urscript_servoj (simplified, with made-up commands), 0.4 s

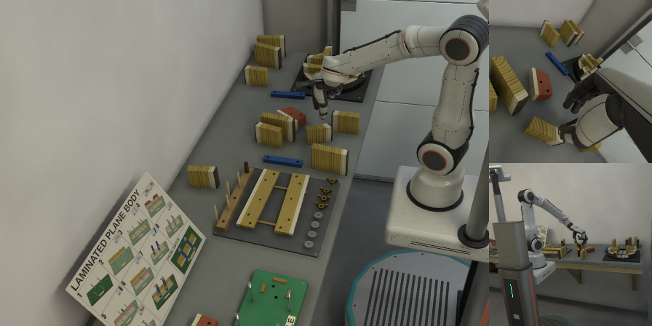R joints 19 -7 131 -60 46 71, 489 -252 985, 0 -1 -100, 38 -93 1, 36, tips 21 38 176, 33 95 178, 9 96 178, -14 58 94, -31 55 85. Torso joints 496. Base. Camera 147 1249 2164, 30 -67 -68, -94 -32 -9
servoj([0.3265, -0.1230, 2.2778, -1.0490, 0.7943, 1.2410])
rq_move(188)
set_thumb([0.021, 0.038, 0.176])
set_index([0.033, 0.095, 0.178])
set_middle([0.009, 0.096, 0.178])
set_ring([-0.014, 0.058, 0.094])
set_little([-0.031, 0.055, 0.085])
set_torso([0.496])
set_base([0.000, 0.000, 0.0000])

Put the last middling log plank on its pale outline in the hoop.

servoj([0.2798, -0.1423, 2.3223, -1.0446, 0.7755, 1.2552])
rq_move(189)
set_index([0.033, 0.094, 0.178])
set_ring([-0.014, 0.058, 0.093])
set_little([-0.030, 0.055, 0.085])
set_base([0.000, 0.000, 0.0001])
